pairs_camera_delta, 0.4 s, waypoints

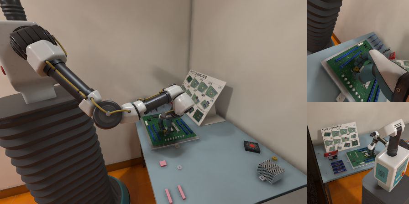R 64 153 760, 4 90 44, -60 -33 73, 19, tips 15 30 124, 24 63 125, 7 64 126, -10 40 66, -21 39 59. Base. Camera 510, -6 -91 -41

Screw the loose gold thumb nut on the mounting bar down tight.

position x=+0 y=+1 z=+0 rotation rx=+0.3 ry=+11.4 rz=+5.4 grip=-19 thumb thumb_x=+0 thumb_y=+3 thumb_z=-1 index index_x=+0 index_y=-7 index_z=+0 middle middle_x=+0 middle_y=-5 middle_z=-1 little little_x=+0 little_y=+0 little_z=+0 | base forward=+0 left=+0 turn_left=+0.0
